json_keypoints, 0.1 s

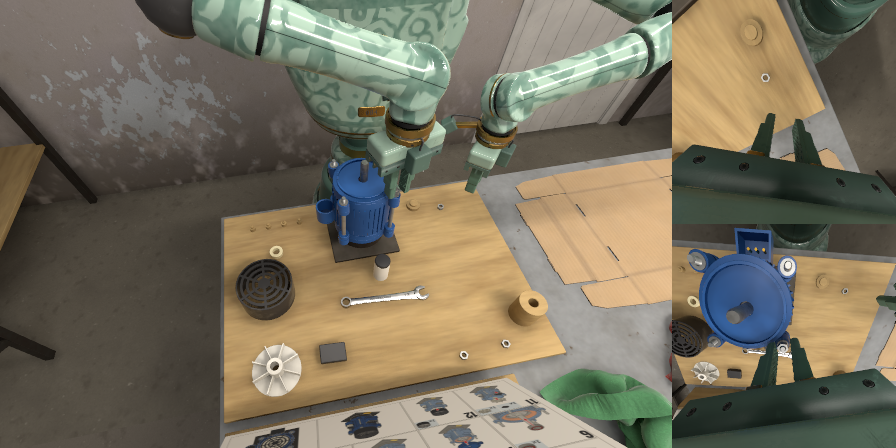R 394 13 1017, 0 0 -100, -40 92 0, 19. L 296 209 907, 0 1 -100, -80 59 1, 25. Base. Camera 800 -112 1483, -59 2 -81, 7 100 -2
{"right": {"points": [394.0, 13.2, 1136.8, 401.5, -5.2, 1016.8, 386.0, 30.6, 1016.7]}, "left": {"points": [296.2, 208.3, 1027.3, 277.8, 222.7, 907.4, 314.4, 195.7, 907.1]}, "base": [0.0, 0.0, 0.000]}

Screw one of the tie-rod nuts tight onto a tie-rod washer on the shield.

{"right": {"points": [393.5, 13.0, 1136.3, 402.8, -4.6, 1016.3, 383.9, 29.4, 1016.2]}, "left": {"points": [296.2, 208.2, 1027.0, 277.8, 222.7, 907.2, 314.4, 195.7, 906.9]}, "base": [0.1, -0.1, 0.000]}
